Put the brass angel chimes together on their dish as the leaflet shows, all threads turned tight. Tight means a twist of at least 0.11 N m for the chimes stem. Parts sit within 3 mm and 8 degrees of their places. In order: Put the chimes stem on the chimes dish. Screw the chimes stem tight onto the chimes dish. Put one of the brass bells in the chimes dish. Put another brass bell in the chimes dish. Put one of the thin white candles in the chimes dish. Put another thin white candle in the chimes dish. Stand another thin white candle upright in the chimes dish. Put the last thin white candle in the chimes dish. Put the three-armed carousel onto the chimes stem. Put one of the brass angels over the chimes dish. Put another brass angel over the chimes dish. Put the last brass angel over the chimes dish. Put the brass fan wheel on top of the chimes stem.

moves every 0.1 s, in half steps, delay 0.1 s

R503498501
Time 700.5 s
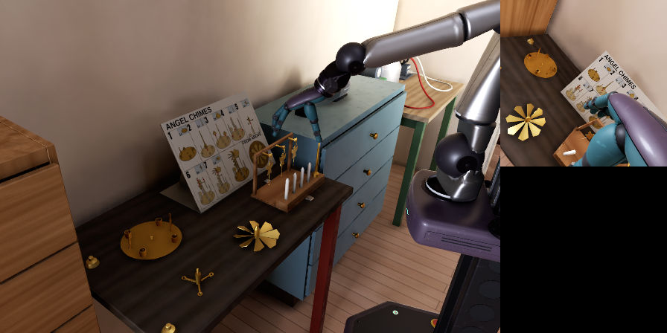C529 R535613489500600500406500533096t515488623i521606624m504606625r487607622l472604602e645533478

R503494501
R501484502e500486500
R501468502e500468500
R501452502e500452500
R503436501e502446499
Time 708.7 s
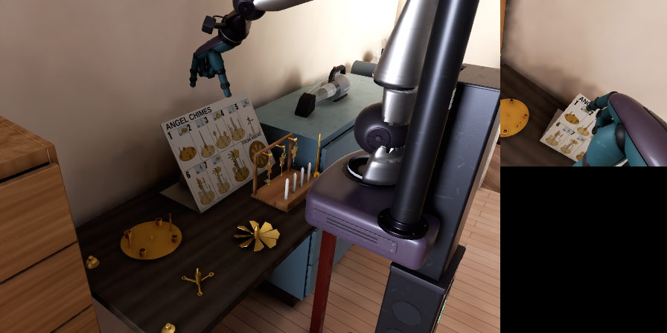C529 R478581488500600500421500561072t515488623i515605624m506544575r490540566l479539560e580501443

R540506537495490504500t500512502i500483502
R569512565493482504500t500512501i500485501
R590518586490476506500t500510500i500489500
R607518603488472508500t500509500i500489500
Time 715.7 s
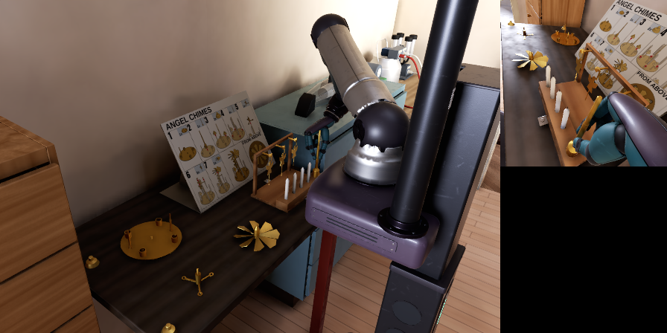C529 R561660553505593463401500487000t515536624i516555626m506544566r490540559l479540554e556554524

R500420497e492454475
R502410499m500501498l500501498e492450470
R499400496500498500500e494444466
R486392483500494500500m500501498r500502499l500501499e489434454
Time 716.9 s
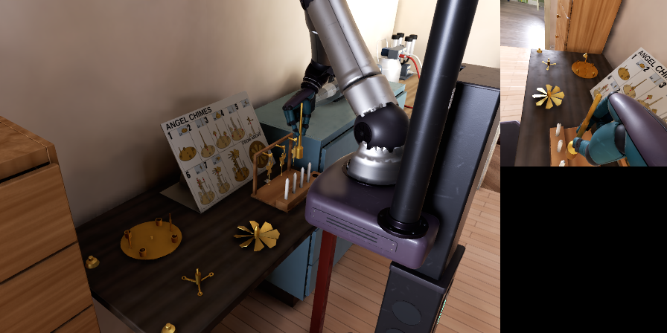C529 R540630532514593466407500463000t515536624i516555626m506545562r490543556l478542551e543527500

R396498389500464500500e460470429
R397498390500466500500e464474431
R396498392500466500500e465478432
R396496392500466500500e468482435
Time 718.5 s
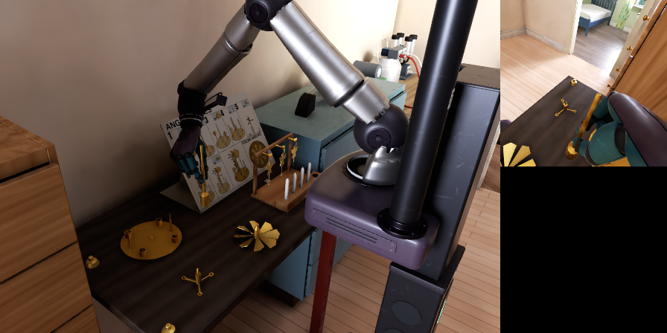C529 R467640474535592485460500408000t515536624i516555626m506545562r490543556l478542551e509535469

R375572484500474503500e415632505
R382570486500474503500
R389566488501476502500
R403558489501478502500
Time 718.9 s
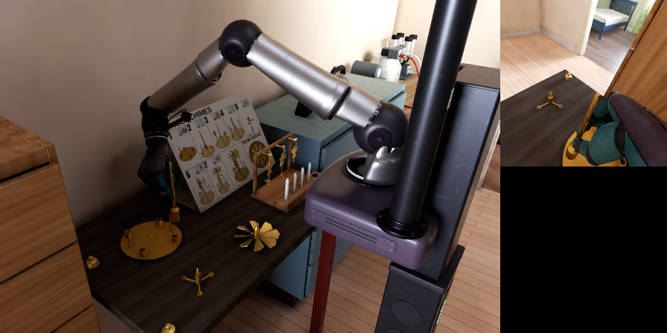C529 R450651472537592490473500404000t515536624i516555626m506545562r490543556l478542551e499550470

R417548490500482500500
R437538494498486501500
R454528495500490503500
R472516498500494503500
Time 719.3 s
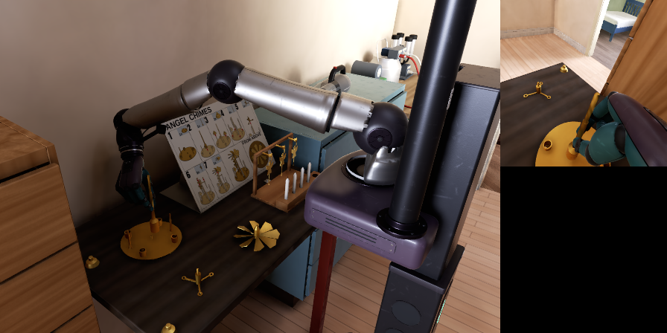C529 R436659470538592493482500402000t515536624i516555626m506545562r490543556l478542551e492572471

hold
Rt503511497i502488495
hold
hold
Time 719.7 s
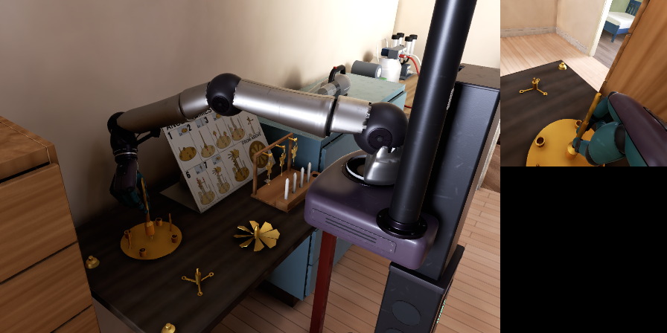C529 R433660470537593494484500401000t516535624i517554626m506545562r490543556l478542551e491580471

hold
hold
hold
R507496502
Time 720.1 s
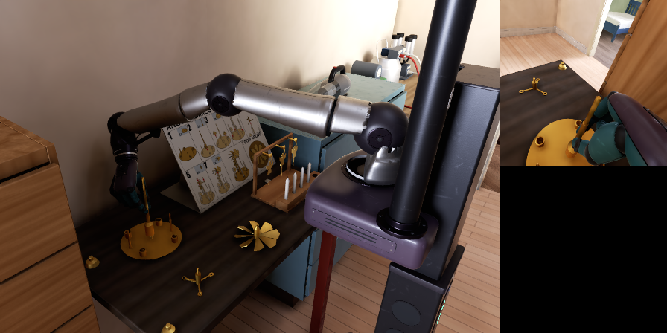C529 R433660470537593494484500401000t516535624i517554625m506545562r490543556l478542551e491580471

hold
hold
R504498502
hold
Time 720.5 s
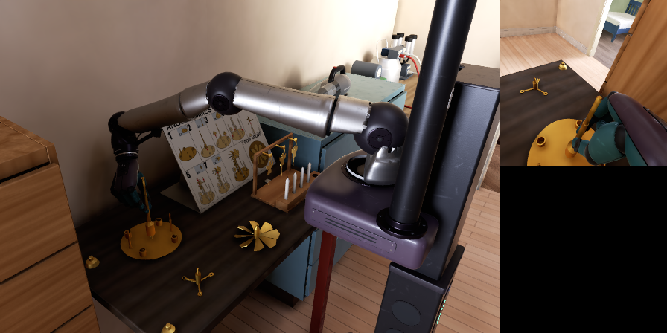C529 R434660470537593494484500401000t516535624i517554625m506545562r490543556l478542551e491579471

hold
hold
hold
R504502499
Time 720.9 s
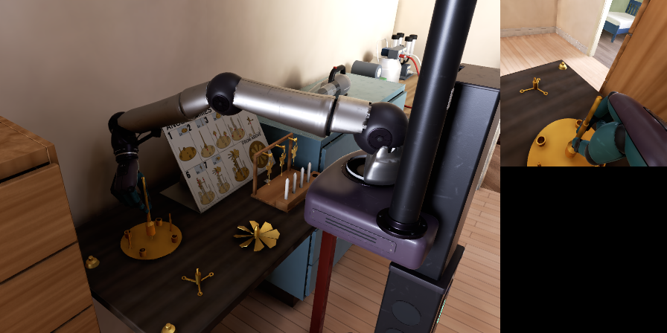C529 R434660470537593494484500401000t516535624i517554625m506545562r490543556l478542551e491579472

R504506499500500497500
R504508499
R504508499
R503508500
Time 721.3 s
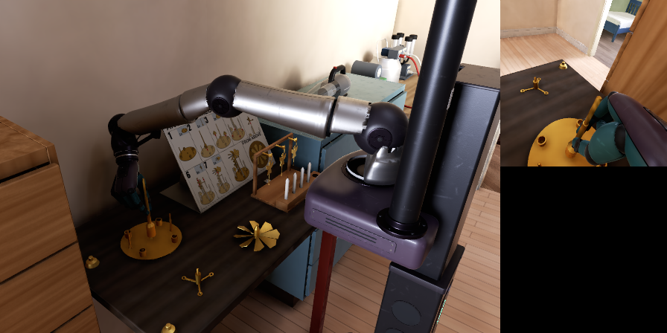C529 R434662470538592494484500401000t516535624i517554625m506545562r490543556l478542551e491581472

R503510500
R503512500
R504512502
R503508500
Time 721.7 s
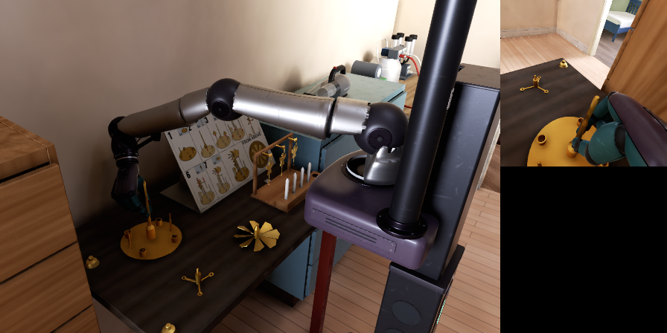C529 R434664470538592494484500401000t516535624i517554625m506545562r490543556l478542551e491583472

R503504500
hold
R503496500
hold
hold
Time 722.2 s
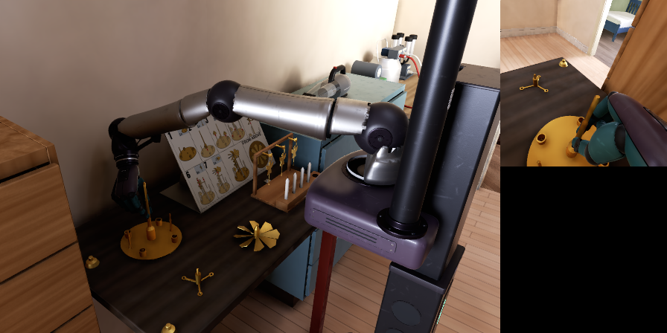C529 R434664470538592494484500401000t517535624i517554625m506545562r490543556l478542551e491584472

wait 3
R506500500t501509497i501492497
Rt500503499i500497499
Rt500499500i500501500
R504504499t500497500i500503500
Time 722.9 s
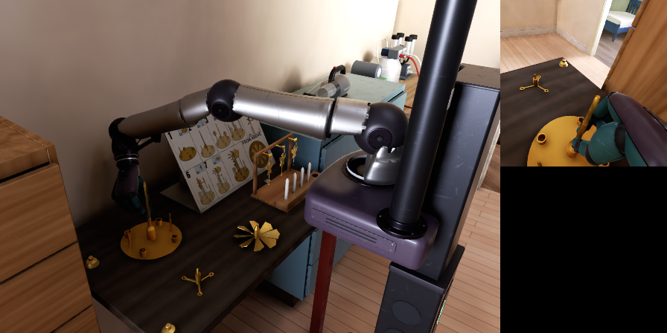C529 R434664470538592494484500401000t516535624i516555626m506545562r490543556l478542551e491583472

R504514499507500502500t501495500i500505500
R504526499514500504500t500486500i499516499m500499505r500500503l501498502
R506540498522502507500t499490500i499514500m500499504r500499504l501497503
R506550498526502509500t499494500i499509500m500499508r500498507l500499504
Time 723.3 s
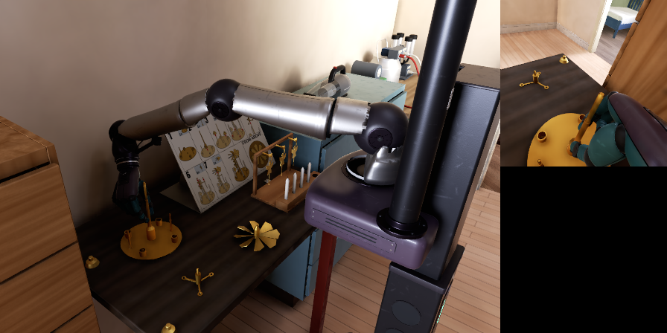C529 R434667470537593498484504401014t516526625i516565625m506544565r490543557l478541552e491583471

R506556498525502508500m500499507r499499504l500499503
R504556499519502507500m500500506r499500504l500500502
R504550499m500500503r500500502l500500502
R504542499m500500502r500500502
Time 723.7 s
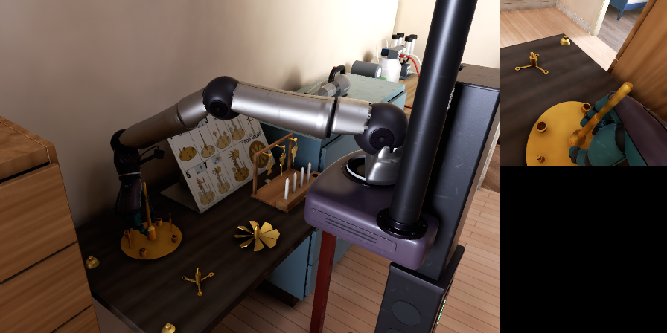C529 R434677470534594509482516403019t516523624i515571625m506543573r490541564l478539556e490581466

R503528500r500500502l501500502
R503514500
Rr500499501l500500502
Rr500499501l500500502
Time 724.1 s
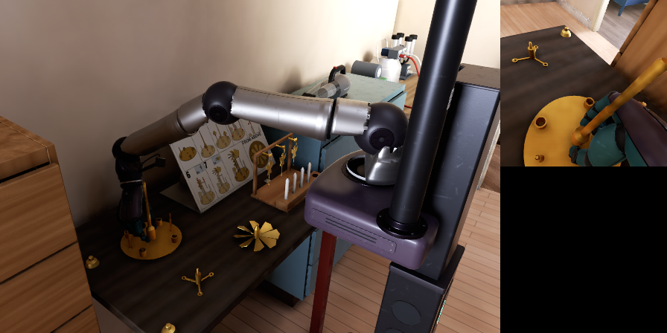C529 R434681470533594510482517403019t516523624i515571625m506543574r490541566l479539558e489583466

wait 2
Rt500505500i500495500
hold
Rt500505500i500495500
Rt499504500i500495500
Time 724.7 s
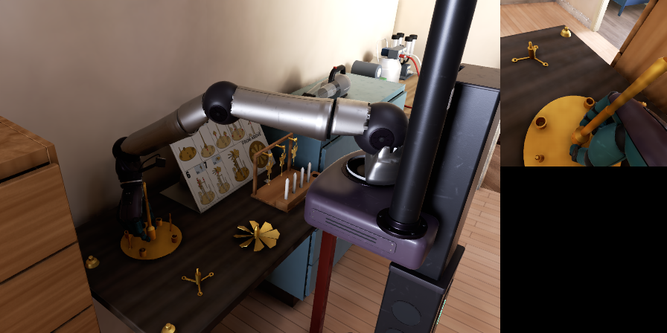C529 R434681470533594510482517403014t516526624i515567626m506543574r490540566l478539560e489583466

Rt499504500i500495500
Rt500501500i500498500
Rt501508498i501492498m500500499r500500499l500500499
Rt501515495i502485495m500500497r500500497l501500497
Rt502520493i503480492
Ri503481493m500500497r500500497l501501497
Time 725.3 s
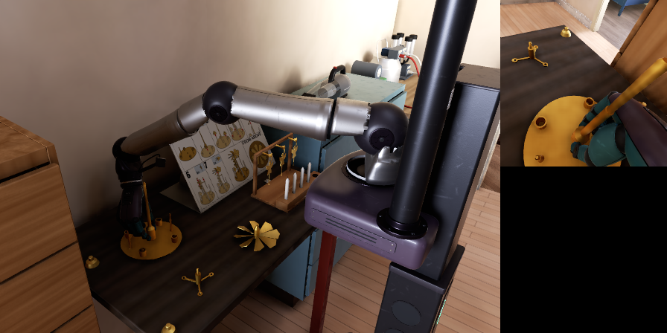C529 R434681470533594510482517403009t515529624i515564626m506543573r490540565l478539559e489583466

R503498500500506500500t502521493i504480493m500500497r500500497l501500498
R501496502500518500500m500500497l500500498
R503496503500544500500m500500497r500500497l500500498
R501498504500576500500e511440509
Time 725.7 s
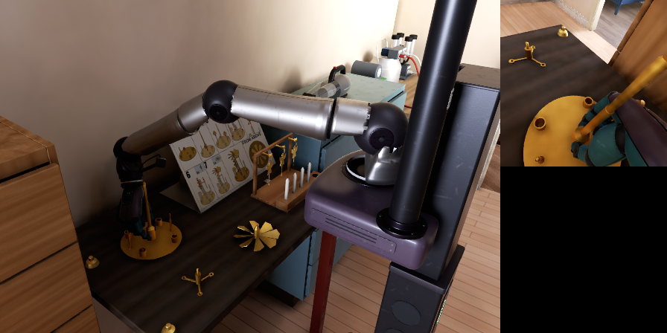C529 R434681470534594508477517404009t515530624i517563625m506543569r490540561l479540555e489582467

R502498506500602500500i501480493m500500497r500501497l500501498
R502498506500620500500
R504496507500628500500t504520494m500500497r500501498l500501498
R504496507500630500500e524412500
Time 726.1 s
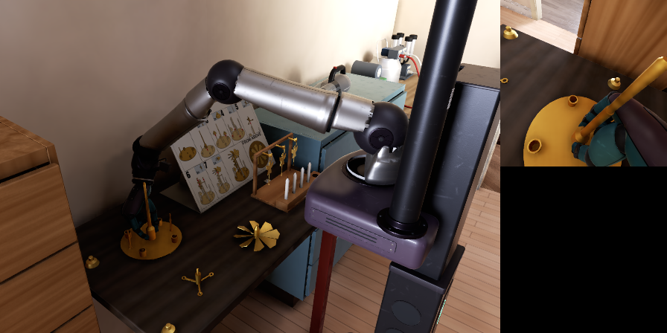C529 R434681471532594487425517436009t514529624i515562625m507543565r490541558l478541553e493567469

R505496509500630500500t504521493i503482493m500501498r500501498l500501498e524420495
R507498508500628500500e524428495
R508498506500612500500
R510496505502588499500i503483494m500501499r499502499
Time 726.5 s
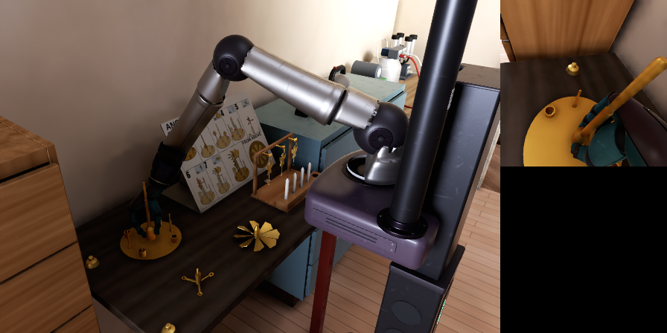C529 R434681471518594470402516491010t515528624i515562625m507544563r490542556l478542551e496558469

R508496503502558499500
hold
hold
R503498500500504500500
